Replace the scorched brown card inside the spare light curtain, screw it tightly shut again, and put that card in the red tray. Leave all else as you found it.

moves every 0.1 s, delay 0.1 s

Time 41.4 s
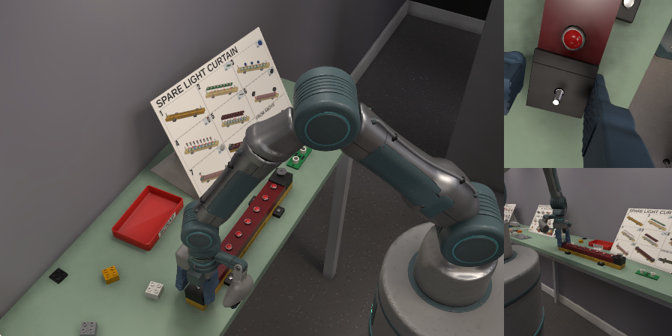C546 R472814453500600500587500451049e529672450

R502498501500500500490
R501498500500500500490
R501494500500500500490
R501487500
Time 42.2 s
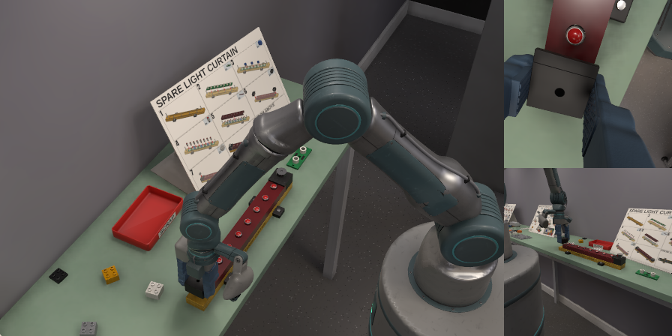C546 R472806453500600500587500451047e533668450

R501486500
R501492501
hold
hold
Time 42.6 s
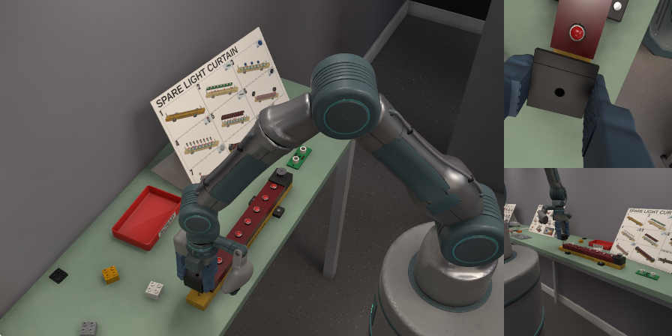C546 R472802453500600500587500451047e536665450

hold
R498491504
R493485509
R484495518
R476512526
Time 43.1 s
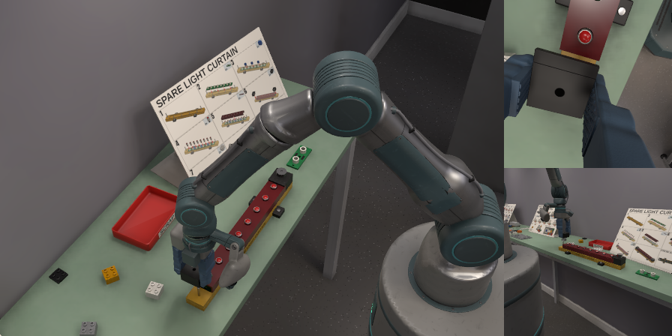C546 R469799457500600500587500451047e536666451

R471522530
R471521529
R477519524
R484518518
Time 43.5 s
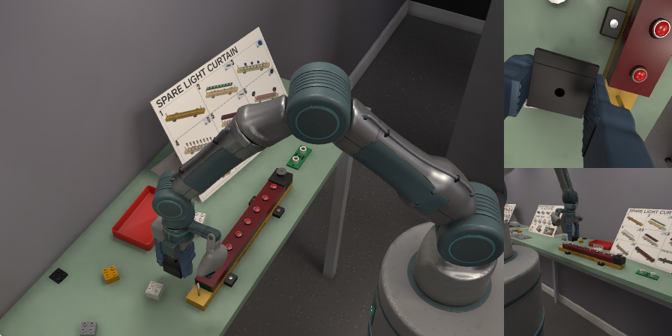C546 R458807467501600500587499451047e527675456

R492518510
R497519504
R499518501
R501517500500500501513
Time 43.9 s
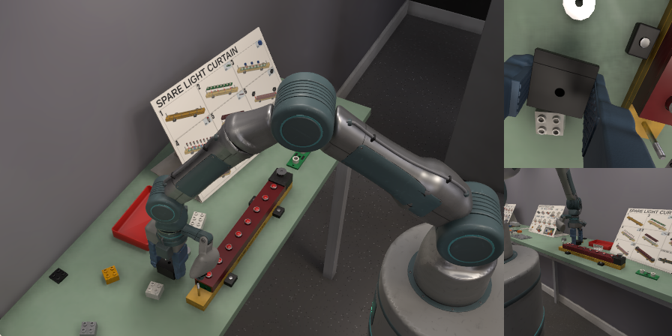C546 R454816471501600500587499451047e521682459

R501509500
R502503500
hold
hold
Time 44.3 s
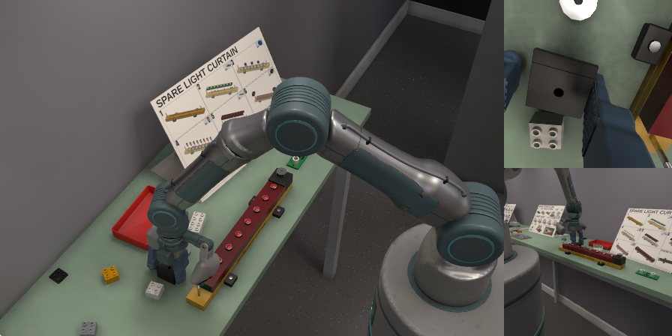C546 R454820471500600500587500451060e519685460

hold
R502490500
R504481499
R504466499
R503454500
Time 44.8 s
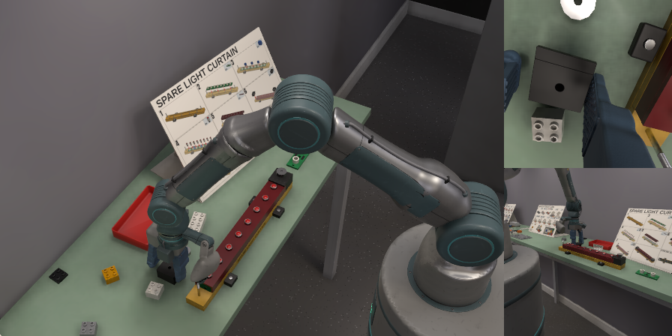C546 R455815470500600500587500451060e523680459

R502445502
R505446505500503500477
R512460515500515499500
R521479525500528499500
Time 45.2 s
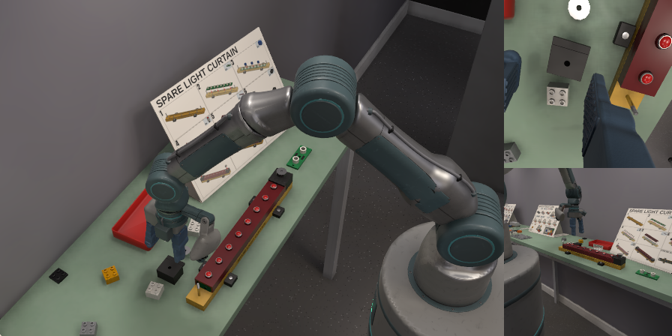C546 R456796471499600500587501450060e530671458

R527495534500537500500
R530502538500540500500
R531504539500541500500
R531504538500541500500
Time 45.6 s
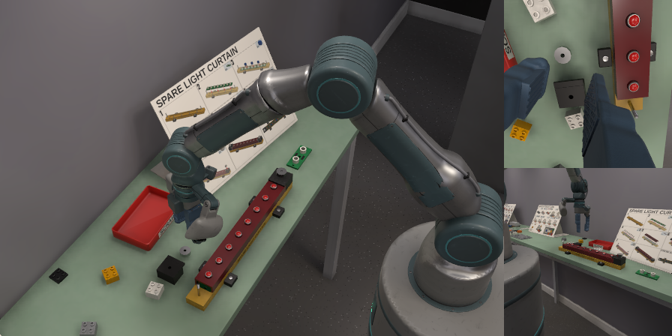C546 R465792484500600500554500416037e537666464

R531504538500541500500
R531505538500541500500
R530505538501541500500
R530505537501541499500
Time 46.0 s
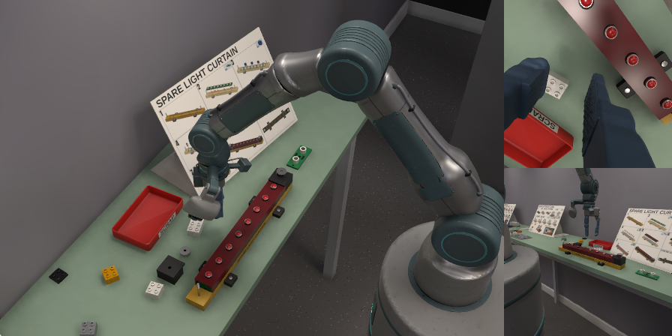C546 R479794502500600499489499401037e544664474

R530504538501541499500
R531504538501541500500
R531504538501541500500
R530504537501541500500
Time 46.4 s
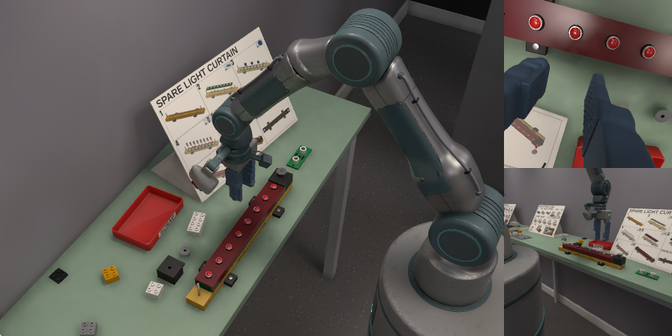C546 R492797518500600500435500424037e549663483

R530505537500541500500
R530505537501541500500
R530505536501540499500
R527504533501537499500
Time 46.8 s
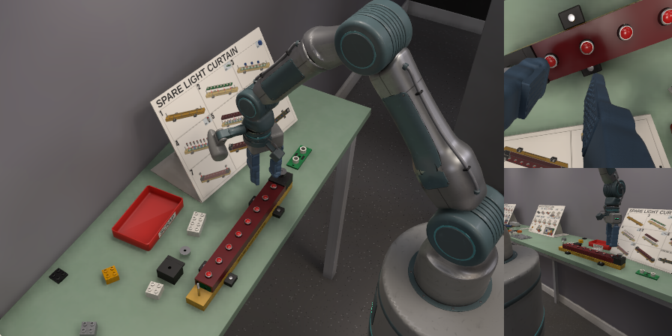C546 R502799532499600499406499467037e553664489

R521502525501528500500
R514501516501518500500
R507500507501509499500
hold
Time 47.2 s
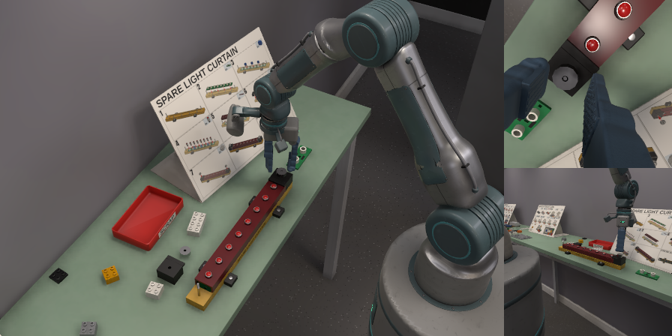C546 R511801543499600499400499509037e556665496

hold
hold
hold
hold
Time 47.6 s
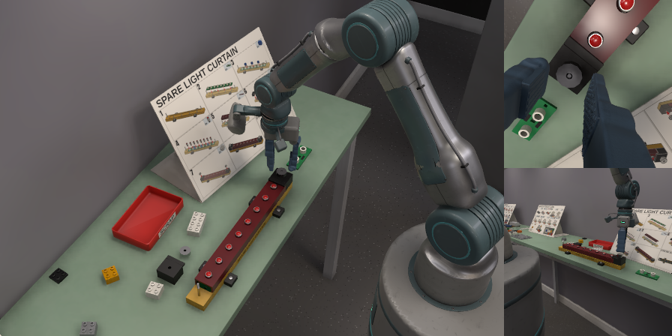C546 R512801544500600500401500511037e556666496

R500498498
hold
hold
hold
R503507498
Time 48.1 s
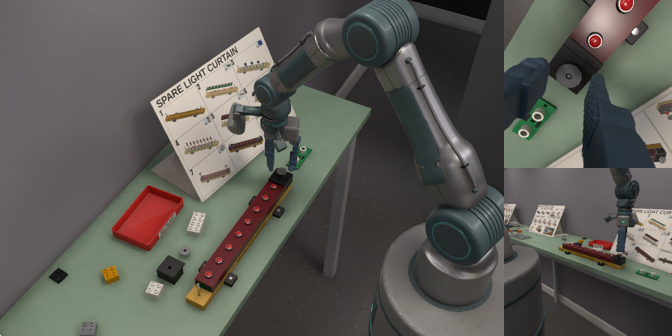C546 R512801544500600500401500511037e556666496

R505515497500500501500
R506517498
R505511498500500500463
R504505498
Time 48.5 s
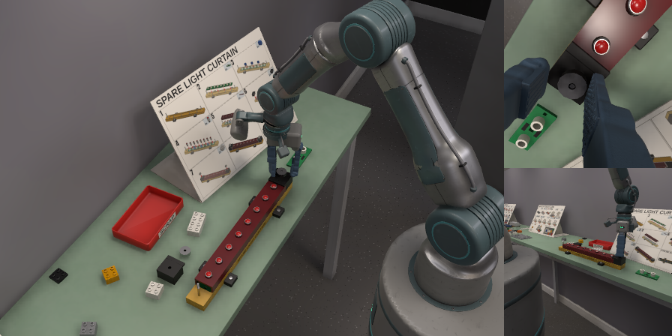C546 R514807544500600500401500511037e555668498

hold
hold
hold
hold
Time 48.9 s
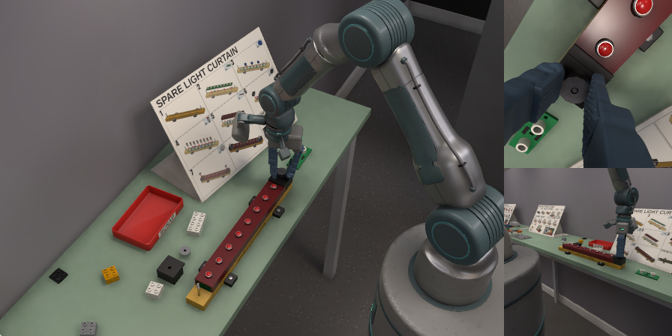C546 R514807544499600500401499511024e555668498

R501499498500498499500
R501499497500486499500
R501499496500472499500
R501499495500457500500
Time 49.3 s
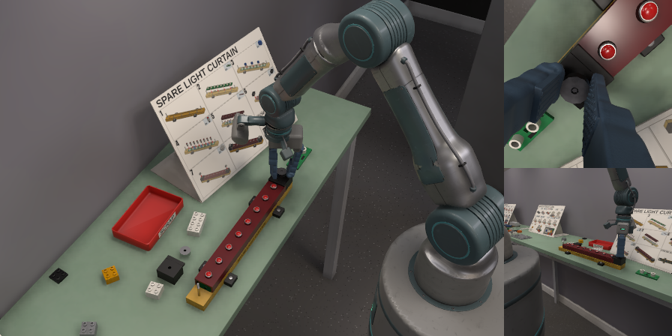C546 R514807543499600500400499498024e555668498

R502499494500448500500
R503499494500443500500
R504499495500442500500
R505499495500442500500
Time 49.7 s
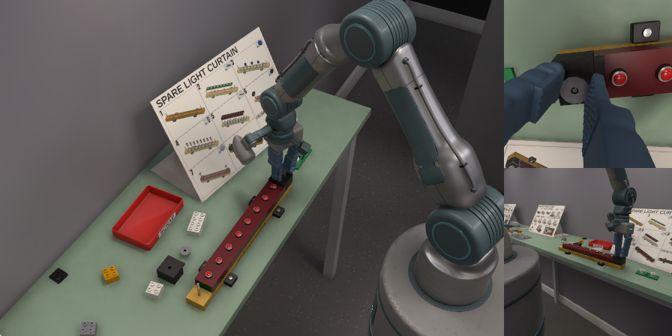C546 R515807541499600500428499430024e555667497

R506499496500442500500
R506499498500442500500
R506499499500443500500
R506499500500443500500
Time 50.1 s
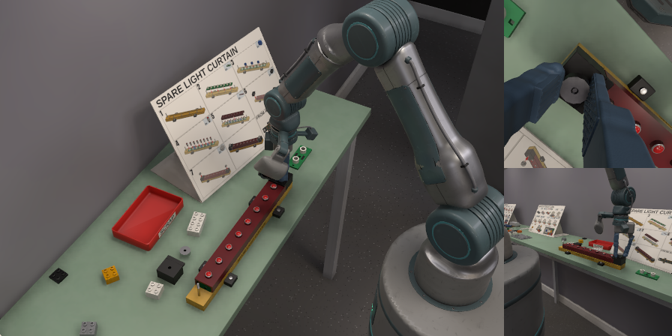C546 R517807540500600500504500400024e556666497

R506499501500442500500
R505499502500442500500
R504499503500442500500
R503499503501442500500
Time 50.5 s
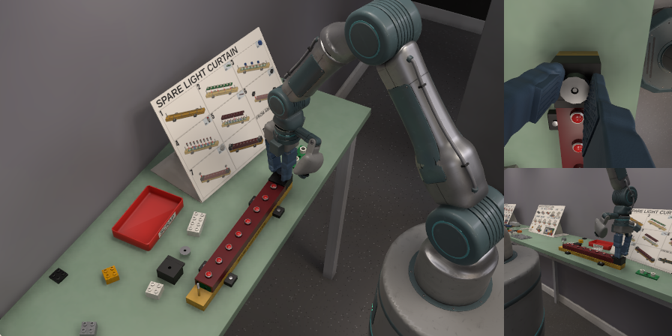C546 R519807542500600499576500435024e557666498

R502499504501442500500
R501499504501442500500
R500499504500446500500
R500499502500465500500
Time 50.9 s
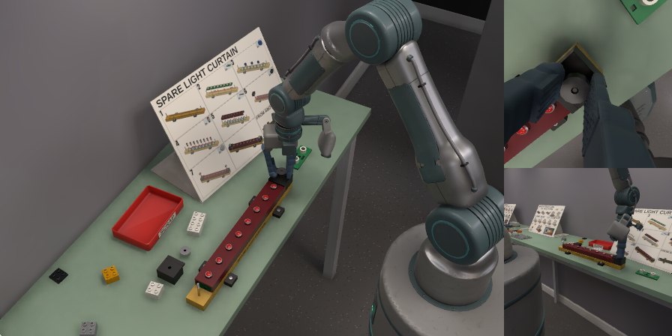C546 R520807544500600499597500522024e558667499

hold
hold
hold
R500499498500500501512
hold
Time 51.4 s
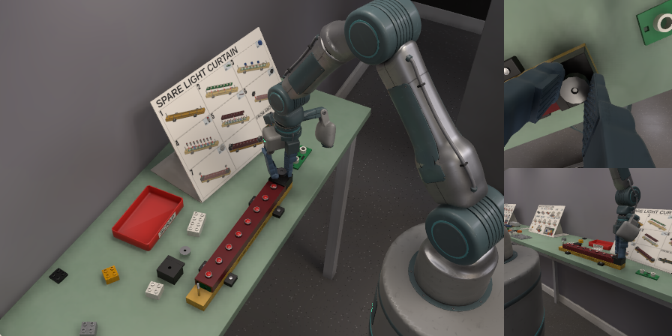C546 R520807544500600499594500534024e558667499

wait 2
R500499498
hold
R501499499
R503499500
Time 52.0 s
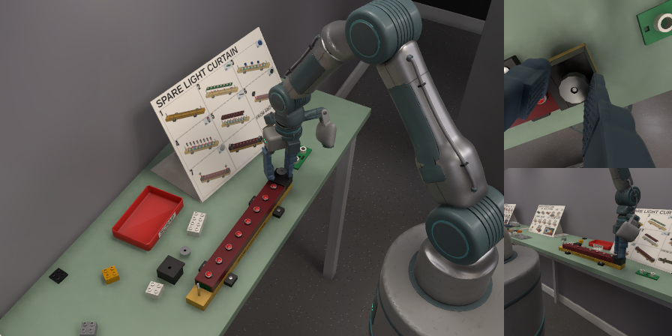C546 R520807544500600499594500534036e558667499

R504499498500513500500
R503499495501535500500
R501499492501552500500
R499499491500558500500
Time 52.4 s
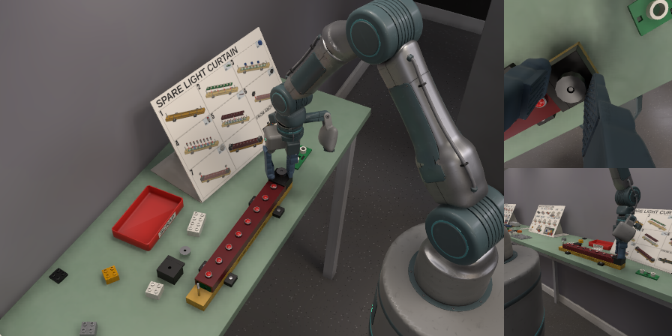C546 R521807543500600500600500502036e558666498

R498498491500559500500
R497498492500559500500
R495498493500558500500
R494499494500558500500
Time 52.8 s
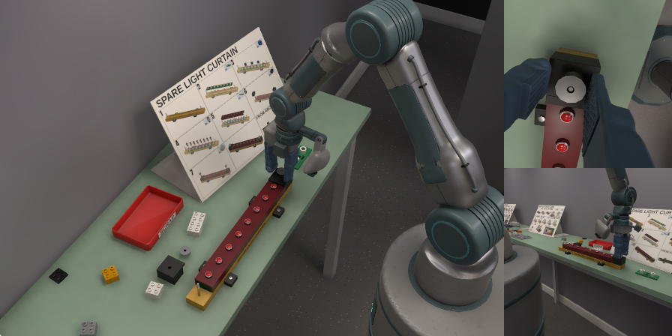C546 R520807541500600500575500434036e558666497

R493499496500558500500
R493499498500559500500
R493499499500559500500
R493499501500558501500
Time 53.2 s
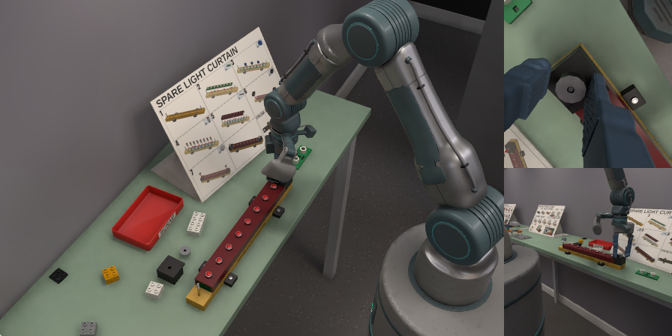C546 R517807540501600500490500401036e556667497

R493498502501558501500
R495498504500558500500
R495499504500558500500
R497499506500559500500
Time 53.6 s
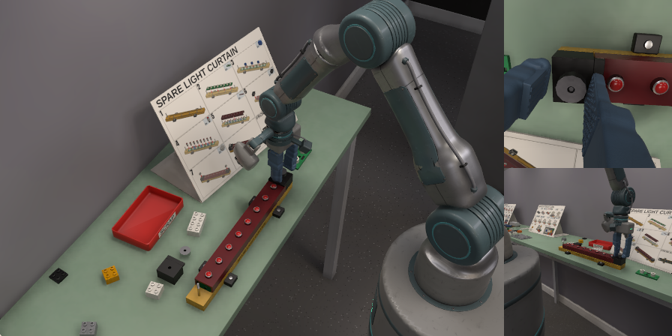C546 R514807541500600499419500441036e554668498

R498499506501559500500
R500498507501558500500
R502498506501558500500
R504499506501558500500
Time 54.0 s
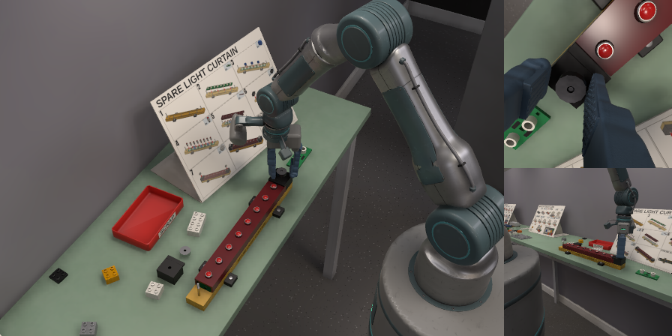C546 R513807544500600499402500522036e554669499

R505499505501558500500
R506499505500559500500
R507498503500559500500
R508499501501558500500
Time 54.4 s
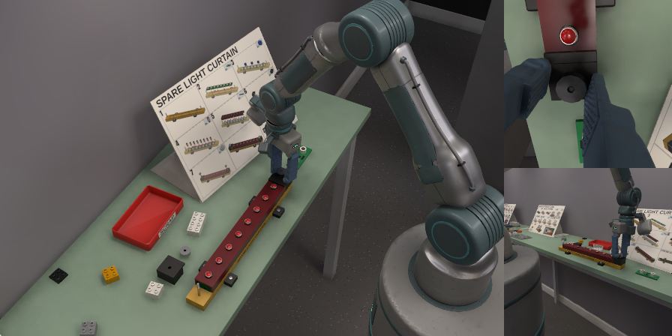C546 R515807547500600499443500582036e555669500

R508499499501558499500
R508499498500558499500
R506498497500546500500
R502498496501523500500
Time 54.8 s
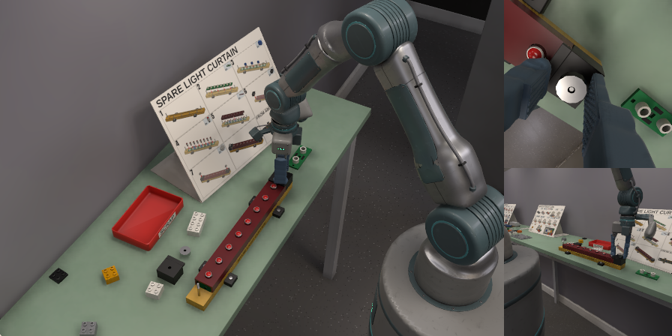C546 R518807547500600499523501597036e557668500

R500498496501506500464
hold
hold
hold
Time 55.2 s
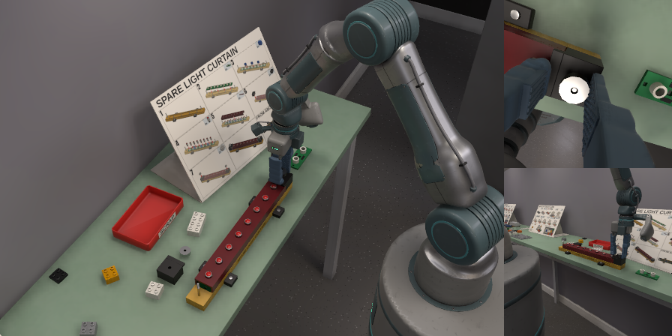C546 R518807546500600500543500590034e557668500

hold
hold
R499499499499487500500
R497499500499465500500
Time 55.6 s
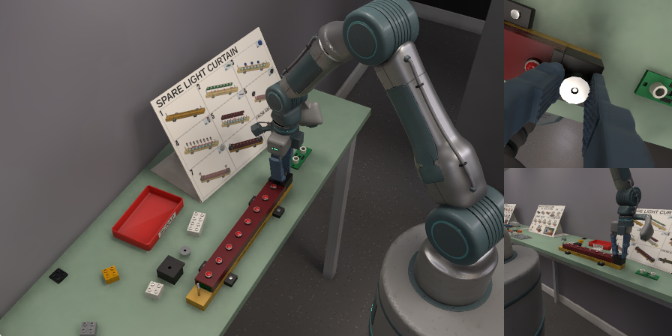C546 R518807546500600501542499591024e557668500

R495499499499448500500
R495499498499442500500
R495499497499442500500
R495499496499442500500
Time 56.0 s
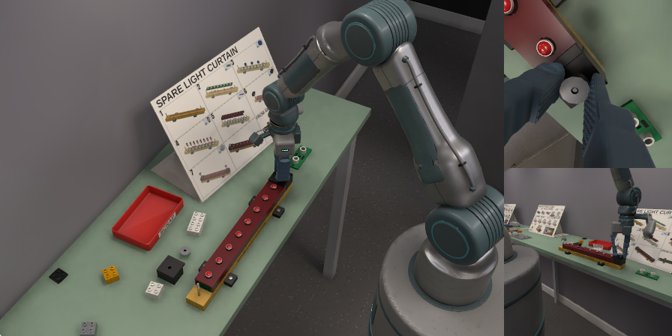C546 R516807546500600500480500598024e556668500

R496499495499442500500
R497499494499441500500
R498499493499441500500
R499499493499442500500
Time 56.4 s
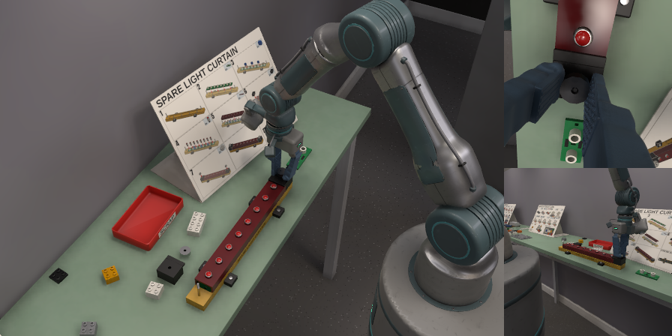C546 R514807545500600501414499550024e555668499

R501499493499442500500
R502499493499441499500
R503499493499441499500
R504499494499442499500
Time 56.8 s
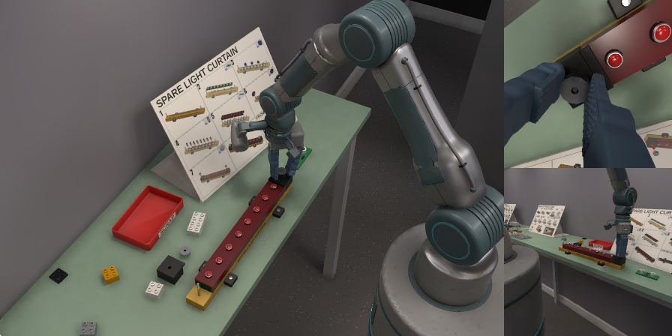C546 R514807542499600501405499469024e555668498

R505499495499442499500
R506499496500442499500
R507499497500441499500
R507499498500441499500
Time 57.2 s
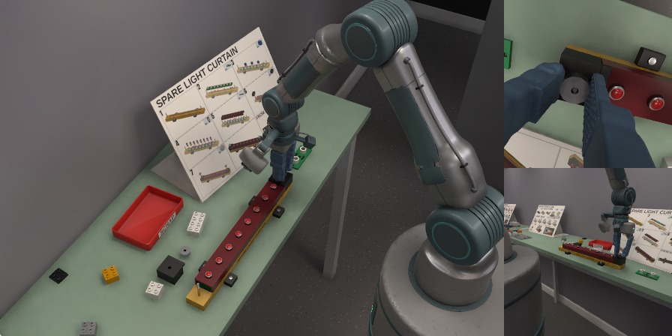C546 R516807541499600500460500408024e556667497

R507499499500442499500
R507499501500442499500
R506499502500442499500
R505499503500441499500
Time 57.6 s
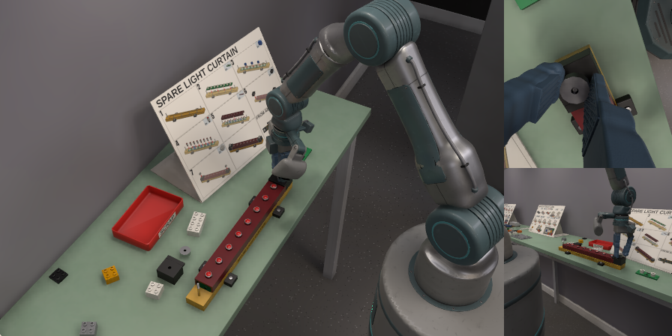C546 R518807541499600499552500414024e557666497

R504499504501441500500
R503499504501442500500
R502499505501442500500
R501499505500442500500
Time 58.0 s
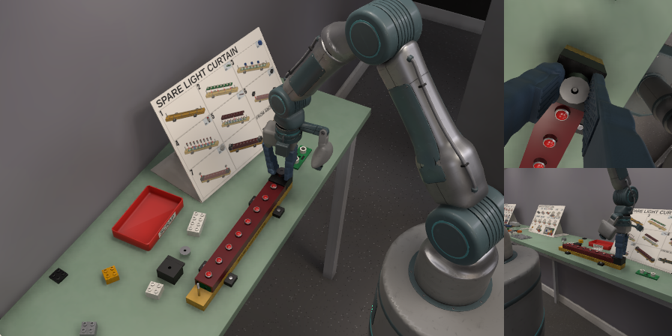C546 R520807543500600499596500472024e558666498

R500499504500454500500
R500499501501477500500
R500499499501494500500
hold
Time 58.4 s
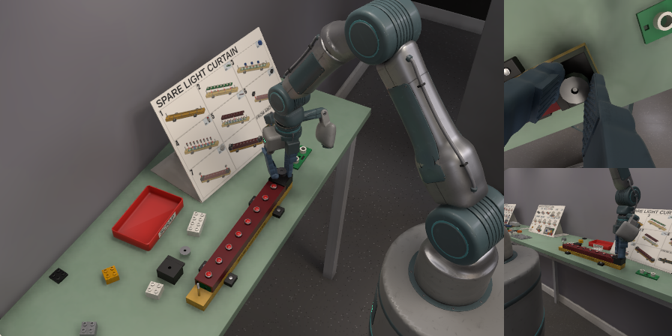C546 R520807544500600499594500533024e558667499

hold
R501499499500500500512
hold
hold
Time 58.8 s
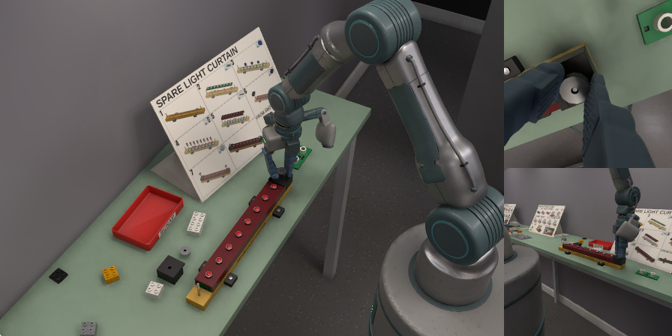C546 R520807544500600500594500534030e558667499

hold
hold
R503499499
R504499498500512500500
R503499495501535500500
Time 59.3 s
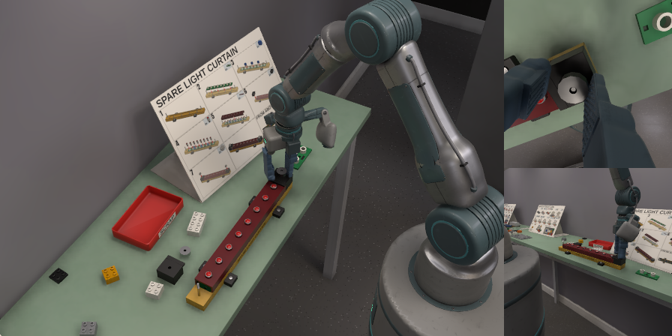C546 R520807544500600500595500532036e558667499

R501499492501552500500
R500498491500558500500
R498498492500559500500
R496498492500559500500
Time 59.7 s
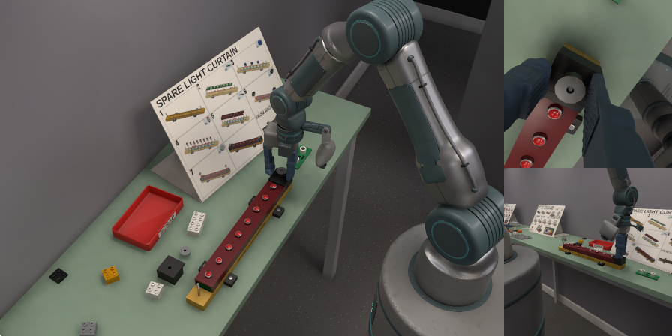C546 R521807542500600500587500451036e558666498

R495499493500558500500
R494499494500558500500
R493499496500558500500
R492499497501559500500
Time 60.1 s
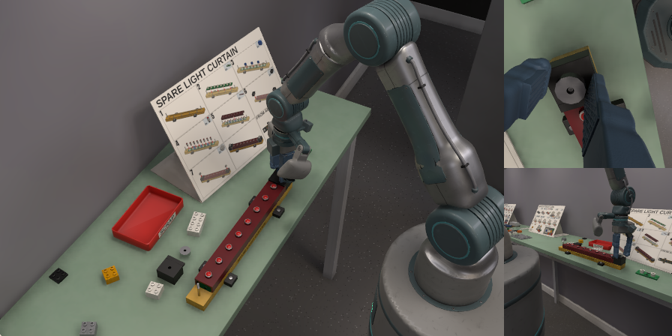C546 R518807540500600499532499405036e557666497

R493498499501559500500
R493498501501558501500
R494498503500558501500
R494499503500558500500
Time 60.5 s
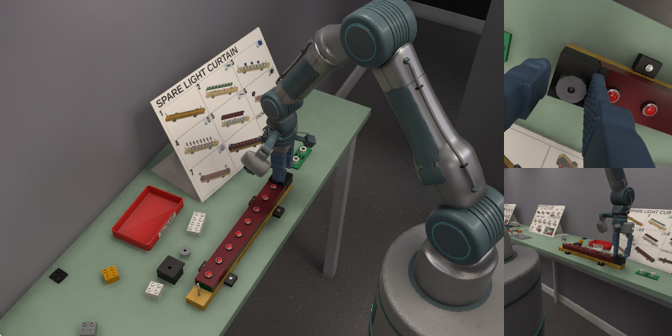C546 R515807540500600500450500413036e555667496

R495499505500559500500
R497499506501559500500
R499499506501558500500
R500498506501558500500
